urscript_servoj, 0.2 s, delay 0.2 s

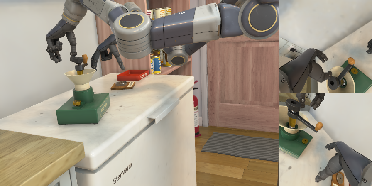R joints 26 60 -48 94 30 -98 33, 573 -152 985, 0 0 -100, 100 0 0, 96, tips 15 -12 123, 24 105 124, 6 106 125, -10 40 66, -21 39 60. L joints 6 88 -59 54 51 -81 28, 675 17 1060, 0 0 -100, -98 22 0, 42, tips 17 -21 124, 23 -78 126, 6 -78 126, -10 -40 66, -21 -39 60. Torso joints 543. Base. Camera 240 1001 1208, 18 -95 -27, -98 -16 -8
servoj([0.4616, 1.0475, -0.8427, 1.6427, 0.5222, -1.7132, 0.5844]) # right
rq_move(0) # right
set_thumb([0.015, -0.012, 0.123]) # right
set_index([0.024, 0.105, 0.124]) # right
set_middle([0.006, 0.106, 0.125]) # right
set_ring([-0.010, 0.040, 0.066]) # right
set_little([-0.021, 0.039, 0.060]) # right
servoj([0.1007, 1.5394, -1.0272, 0.9353, 0.8880, -1.4072, 0.4878]) # left
rq_move(143) # left
set_thumb([0.017, -0.021, 0.124]) # left
set_index([0.023, -0.078, 0.126]) # left
set_middle([0.006, -0.078, 0.126]) # left
set_ring([-0.010, -0.040, 0.066]) # left
set_little([-0.021, -0.039, 0.060]) # left
set_torso([0.543])
set_base([0.000, 0.000, 0.0000])

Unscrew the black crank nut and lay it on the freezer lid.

servoj([0.4625, 1.0477, -0.8417, 1.6426, 0.5233, -1.7134, 0.5834]) # right
set_index([0.024, 0.106, 0.124]) # right
set_middle([0.005, 0.106, 0.125]) # right
servoj([0.2137, 1.4951, -1.0415, 1.1858, 0.8974, -1.4910, 0.5874]) # left
rq_move(128) # left
set_thumb([0.013, -0.015, 0.125]) # left
set_middle([0.006, -0.079, 0.126]) # left
set_base([0.000, 0.000, 0.0002])
